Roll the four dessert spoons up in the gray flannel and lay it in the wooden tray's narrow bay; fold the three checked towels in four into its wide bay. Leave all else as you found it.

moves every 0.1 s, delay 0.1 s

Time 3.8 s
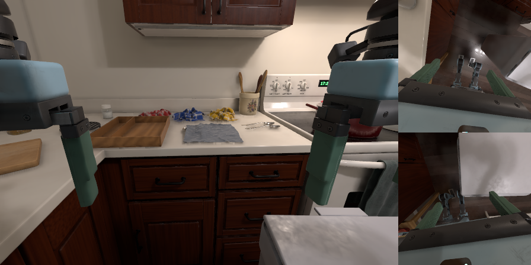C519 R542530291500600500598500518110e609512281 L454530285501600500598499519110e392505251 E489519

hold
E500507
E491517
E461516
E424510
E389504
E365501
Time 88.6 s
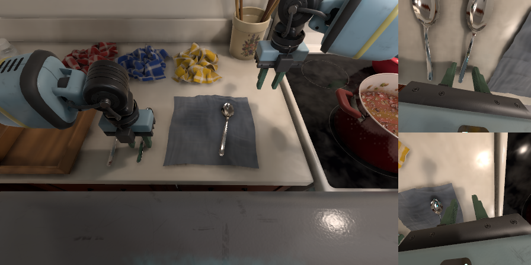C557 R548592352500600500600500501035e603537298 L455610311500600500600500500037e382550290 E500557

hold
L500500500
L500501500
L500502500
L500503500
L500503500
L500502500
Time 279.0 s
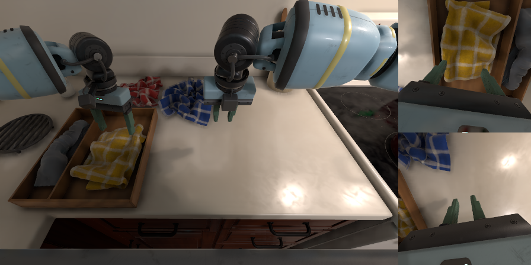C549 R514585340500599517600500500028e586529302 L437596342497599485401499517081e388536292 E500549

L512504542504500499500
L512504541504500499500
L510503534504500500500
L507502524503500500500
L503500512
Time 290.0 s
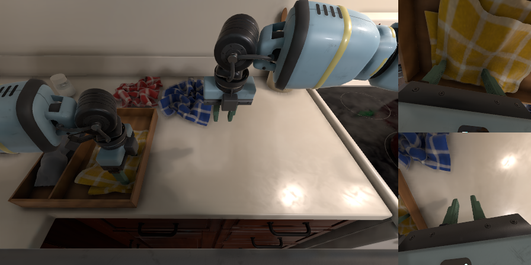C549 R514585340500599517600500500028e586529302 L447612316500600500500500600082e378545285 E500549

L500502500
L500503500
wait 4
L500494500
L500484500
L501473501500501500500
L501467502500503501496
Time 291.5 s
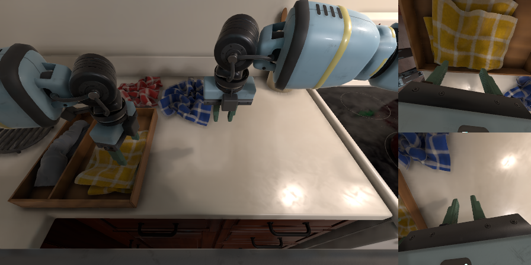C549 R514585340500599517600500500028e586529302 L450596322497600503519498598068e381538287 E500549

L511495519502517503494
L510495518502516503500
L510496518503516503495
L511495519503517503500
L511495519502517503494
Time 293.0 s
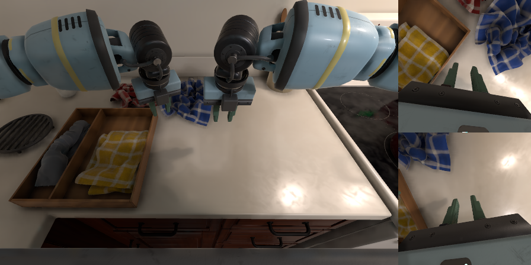C549 R514585340500599517600500500028e586529302 L468589354491597523592500538030e408533302 E500549

L503498505501505501500
hold
hold
R497503505499502500500 L496500499500501500500
R494506510498505500500 L491499498500502500500
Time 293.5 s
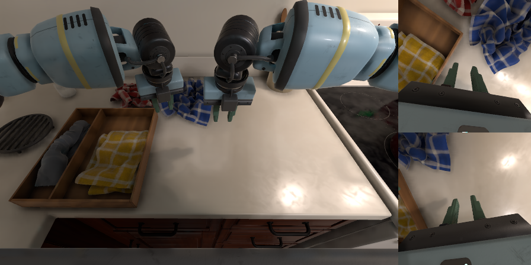C549 R514585340500599517600500500028e586529302 L469588355491597524594500534030e409533302 E500549

R491510515497508501500 L486498497500504500500
R488512519496510501500 L483497497500505500500
R487513521495511501500 L482497496500505500500
R487513521495511501500 L482498496500505500500
R487512522495511501500 L481498496500505500500e482496491
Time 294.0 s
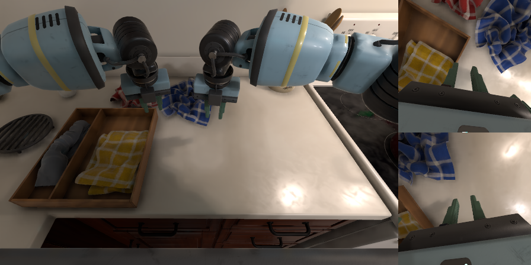C549 R507592351501600508598501480028e572534306 L460587353493597525597500525030e399532298 E500549

R487513521495511501500 L482497496500505500500
R488514520496510501500 L482497496500505500500
R489515519497508501500 L482497497500504500500
R490520516498505501500 L482497497
R492523511 L484497497
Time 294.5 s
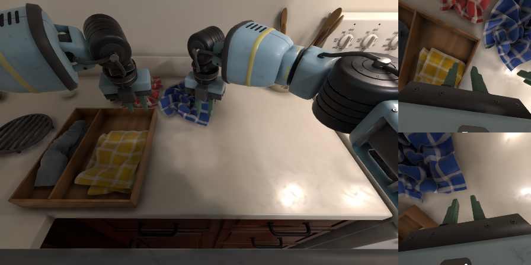C549 R501601361500600499593500464028e556541307 L450585350495596526598500518030e389531292 E500549

R495520508 L487498497
R497515506 L491498498
R498508504 L496499499
hold
hold
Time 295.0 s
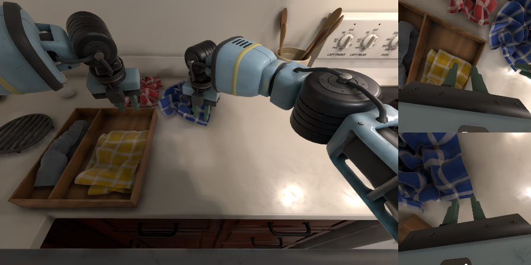C549 R499608364500600500593500464028e550546306 L445584349495596526598500518030e386531290 E500549

hold
R500503500
R500507500500501500500
R500511500
R500514500
R500513500
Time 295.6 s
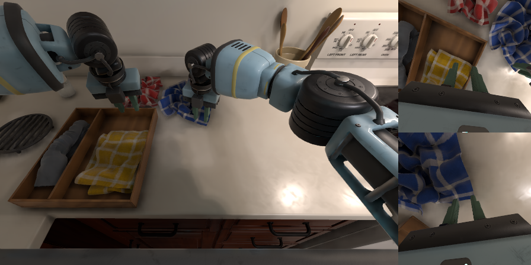C549 R499611364500600500593500463028e550548306 L445584349495597526598500518030e386531290 E500549

R500509500
R500504500
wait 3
R500502500
R500503500
R500504500
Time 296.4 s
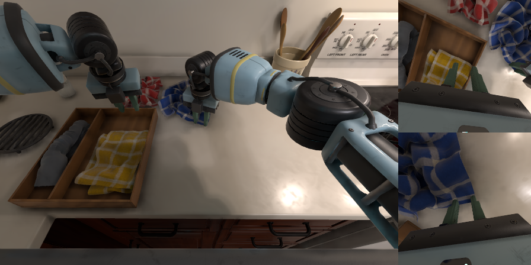C549 R499615364500600500593500463028e549549306 L446584350495596526598500518030e386531290 E500549

hold
hold
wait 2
R500504500500500500497
R499504500
R498503501500500500493
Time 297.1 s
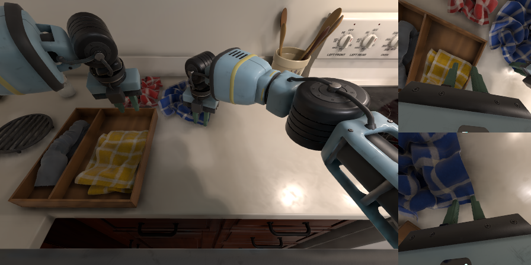C549 R499615364500600500593500463025e549549306 L445584350495596526598500518030e386531291 E500549

R497503501
R497504501499500500495
R497503501
R497504500500499500494
R497504501
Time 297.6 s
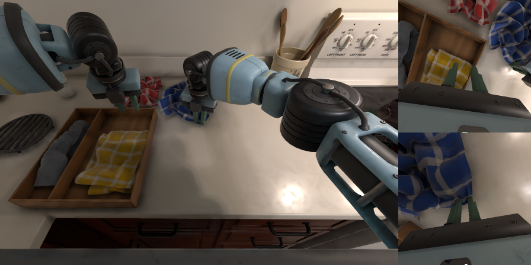C549 R498615365500600500593500464010e547550306 L446584350495596526598500518030e386531290 E500549

R497503501500500500497
R497504501
R497504500499500500495
R497504500
R497504500
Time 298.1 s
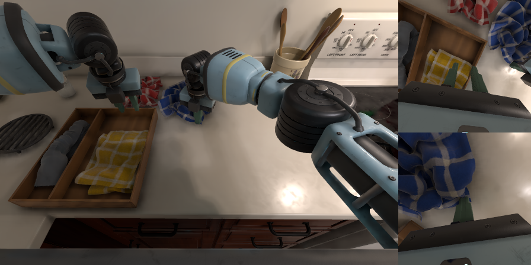C549 R496615365500600500593500463000e544550305 L445584350495596526598500518030e386531291 E500549

hold
hold
hold
R500502499
R501499498
R503496498
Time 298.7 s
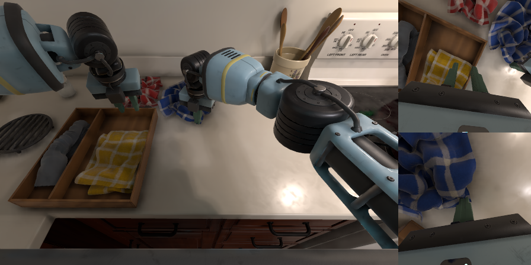C549 R496614365500600500593500464000e544550305 L446584349495597526598500518030e386531290 E500549

R505492497
R506491496
R506492497
R504493498
R502495499
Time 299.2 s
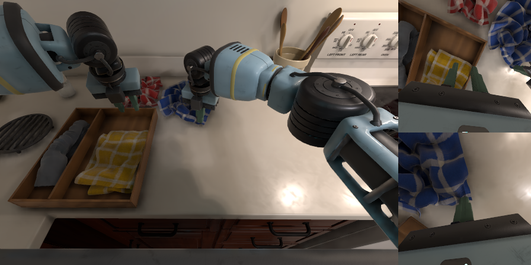C549 R499610364500600500593500464000e550547306 L445584349495596526598500518030e386531290 E500549

R501498499
hold
L500500500
hold
R499500500500500500512
R498500501
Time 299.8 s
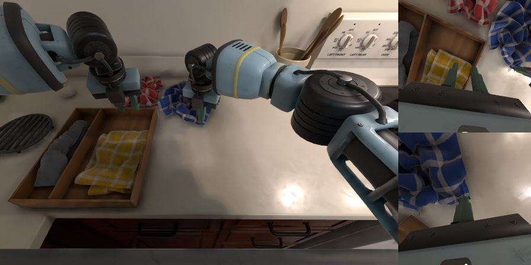C549 R500609363500600500593500464000e551547306 L445584349495596526598500518030e386531290 E500549

R496500502500500500536
R493500502
R491500503501500500516
R494503503
R497507502
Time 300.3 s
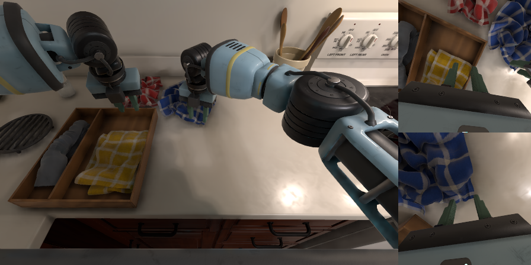C549 R496610365500600500593500464042e546547306 L445584350495596526598500518030e386531290 E500549

R499510501
R499510500
R499508500
R500506500
hold
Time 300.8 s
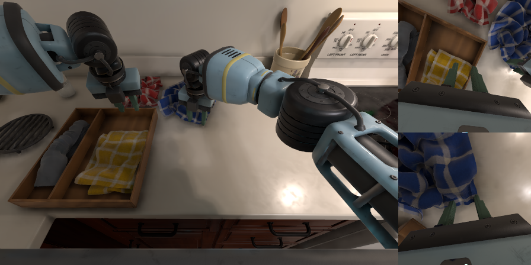C549 R496614365500600501593500464042e544550305 L445584349495596526598500518030e386531290 E500549

hold
hold
R500501500
R500502500
R500502500
R500503500
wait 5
R500503500499500499500
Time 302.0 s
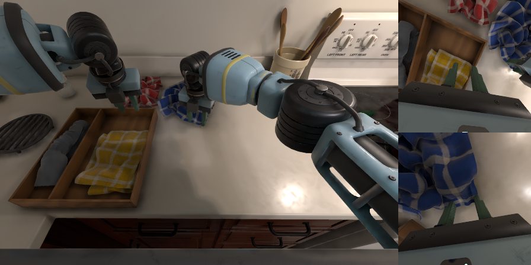C549 R496615365500600501593500464042e544550305 L445584350495596526598500518030e386531290 E500549

hold
R500503500499500499500
hold
hold
hold
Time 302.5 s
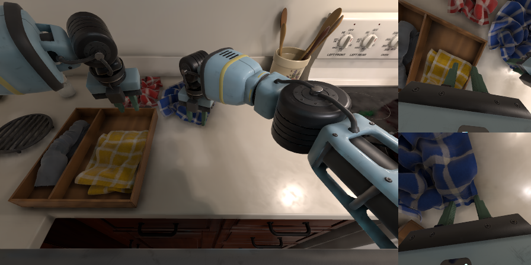C549 R496615365501600499593499463042e542550305 L445584350495596526598500518030e386531290 E500549

R500503500500500500500
hold
R500503500500500501500
hold
hold
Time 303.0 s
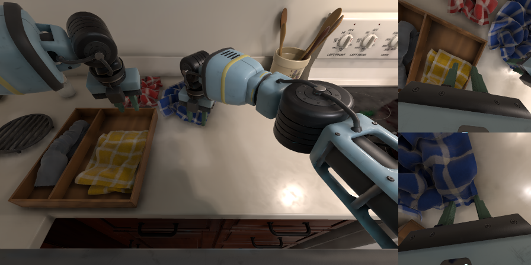C549 R496615365500600500593500463042e543550305 L445584350495596526598500518030e386531290 E500549

R500503500500500499496
hold
R499503501500500500492
hold
R499503500500500500496
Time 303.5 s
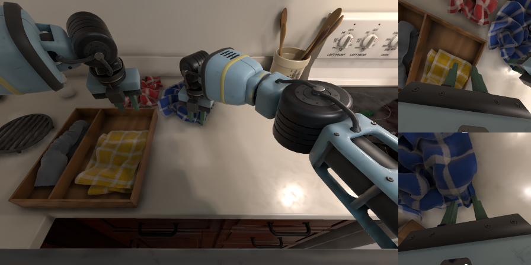C549 R496615365500600500593500463033e543550305 L445584350495596526598500518030e386531290 E500549

R498503500
R498503500500499500496
R498503500
R498503500500500500496
R498503500
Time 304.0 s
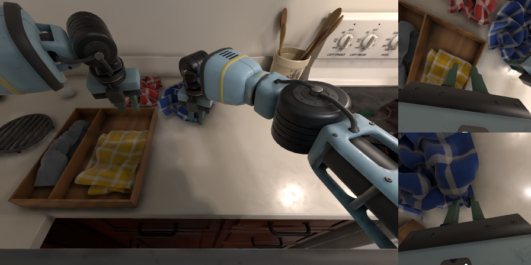C549 R495615365500600500593500464021e542550305 L445584350495596526598500518030e386531290 E500549

R498503500499500500496
R498503501
R498503501500500500495
R498503500
R498503500500500500497
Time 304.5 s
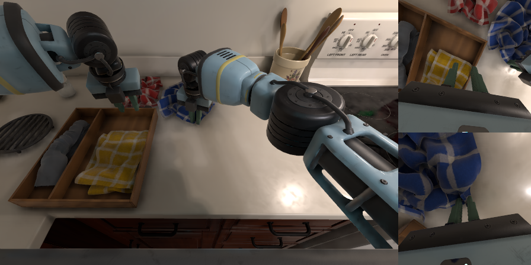C549 R494615366500600500593500463013e540550304 L445584350495596526598500518030e386531290 E500549

hold
R498503500500500500497
R497503500
R497503500500499500495
hold
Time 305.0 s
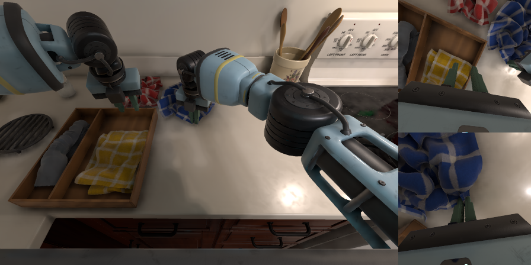C549 R493615366500600500593500463002e539550304 L445584350495596526598500518030e386531290 E500549

R498503501
hold
hold
hold
R502499498 L504502502498502500504
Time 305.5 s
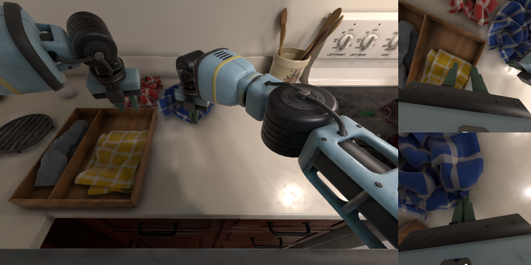C549 R493615366501600500593500464002e537550304 L445584350495596526598500518030e386531290 E500549

R504494497499499501500 L508504505497505499509
R509489496499498501500 L512507507497506499500
R513487493500498500500 L515508507496507500500
R517491491500498500500 L515509508497506500500
R520497489499497500500 L513509508498505500500
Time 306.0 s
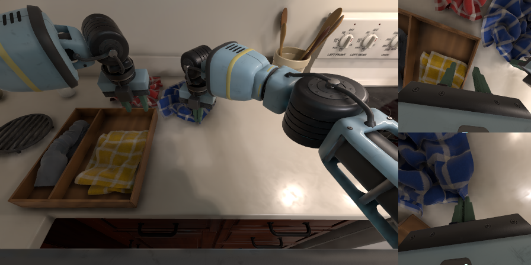C549 R499610363500600500594500467002e551547306 L452588353498598520600500507039e393533295 E500549

R521501489499497500500 L512509507498504500500
R521501489500497500500 L512509507499504500500
R521501489500497500500 L512509508499504500500
R521501489499497500500 L512509507498504500500
R521501489499497500500 L511509507498504500500
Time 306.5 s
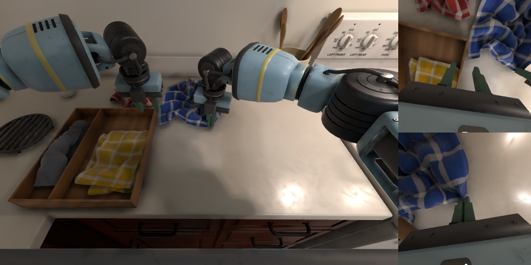C549 R510610357500600500596500473002e568546307 L459593357500599517600501499039e400536299 E500549

R521501489500496500500 L511509508499503500500
R521501489500496500500 L512509507499503500500
R520501489499497500500 L511509507499504500500
R516501491499498500500 L509507506499503500500
R511501494500498500500 L507505504499502500500
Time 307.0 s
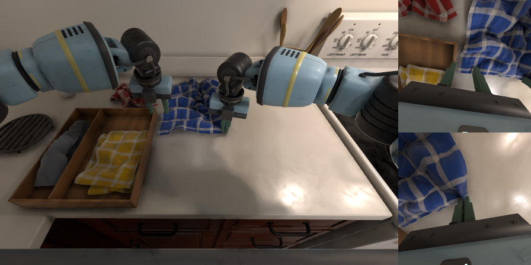C549 R521610351499600500598500478002e582545304 L464597361500599514600501492039e407539302 E500549

R506501497
hold
L500500500
hold
hold
L502503495499498500500
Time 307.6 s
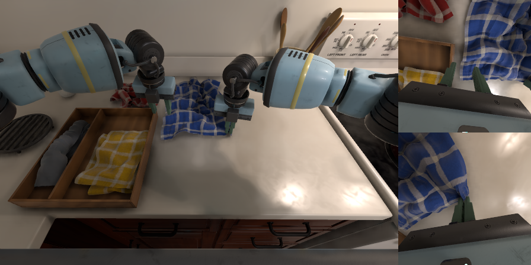C549 R523611350500600500598500479002e584545304 L465598362501599514600501492039e408539303 E500549

L504506489497496500500
L506509483496493500500
L508511479495491499500
L509512478494491499500
L509511478494491500500
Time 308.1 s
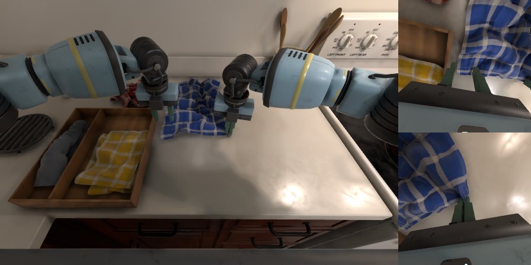C549 R523611350500600500598500479002e584545304 L468602353500600507600499503039e408542303 E500549

L508509482495492500500e503501501
L506507487496494500500
L502503494
hold
L500500500
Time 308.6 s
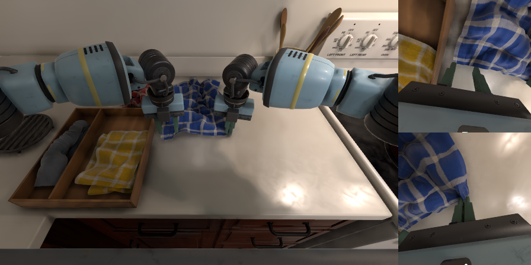C549 R523611350499600500598500479002e584545304 L472606346500600500599500514039e409542303 E500549

hold
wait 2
L500504500
L500509500
L500515500
L500518500
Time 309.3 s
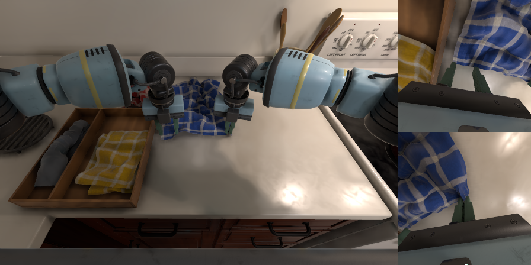C549 R523611350500600500598500479002e584545304 L472608346500600500599500514039e409543303 E500549

L500516500
L500511501
hold
L499503499
hold
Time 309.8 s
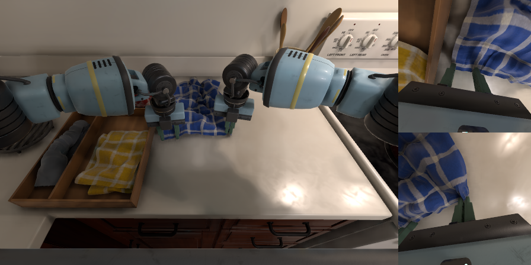C549 R523611350500600500598500479002e584545304 L472614347500600500599500514039e410547303 E500549

hold
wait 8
L500504500499500500497
hold
L501503499499500500496
hold
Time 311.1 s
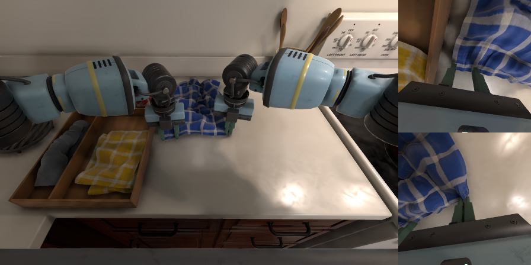C549 R523611350500600500598500479002e584545304 L472614347500600500599500514037e410547303 E500549

L501504500500500500496
L502503500
L502503499500500500496
hold
L502504500499500500496
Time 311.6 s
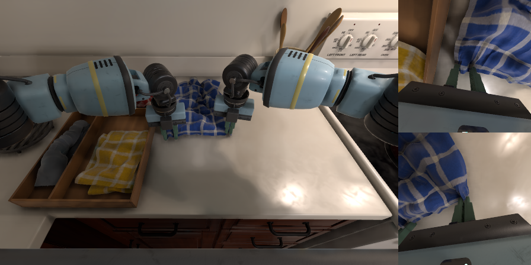C549 R523611350500600500598500479002e584545304 L472614347500600501599500514025e410547303 E500549

hold
L502503499500500500496
hold
L501504500499500500496
L502504500
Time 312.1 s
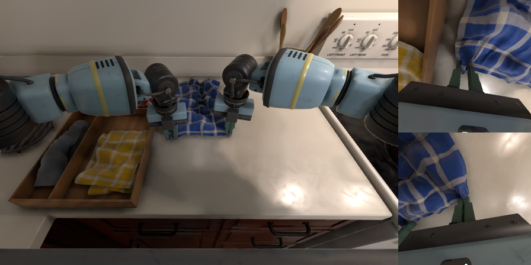C549 R523611350500600500598500479002e584545304 L473614347500600501599500514013e411547304 E500549

L502503499500500500497
hold
L501504500499500500497
hold
L502503500500500500495
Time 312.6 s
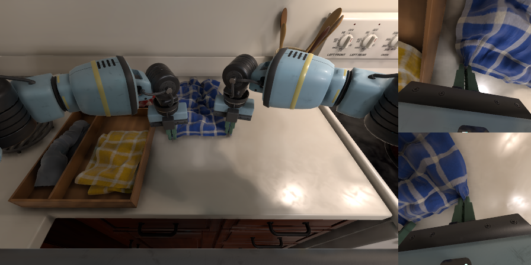C549 R523611350500600500598500479002e584545304 L474614347500600500599500514004e412547304 E500549

hold
hold
L501504499
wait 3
R501498500501497499500 L501499500500502500500
R502494499502493499500 L502493501502505500500
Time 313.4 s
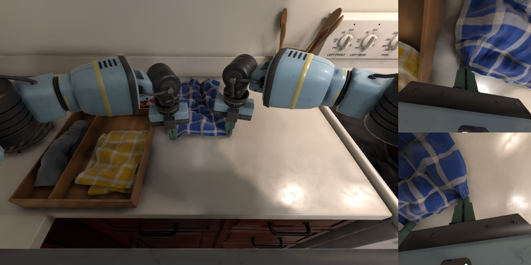C549 R523611350500600500598500480002e584545304 L475614347500600501599500514002e412547304 E500549

R503490498504490500500 L503484503504507501500
R504488497506488500500 L504477504505508501500
R505484498508489499500 L505475505507507501500
R506481501510493499500 L505476505510505500500
R506478504512496500500 L505475506513503500500
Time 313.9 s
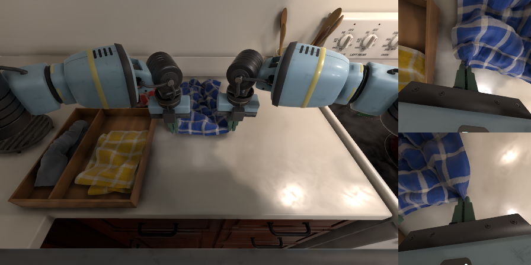C549 R524605349500600510600500497002e589541302 L476606349499600509600501502002e412542304 E500549

R507475506514498500500 L506474507514501500500
R507474507515500500500 L507474506515500500500
R507474507515500500500 L507474506515500500500
R507473507515500500500e512484492 L507473507515500500500
R507473507515500500500 L506472507515500500500
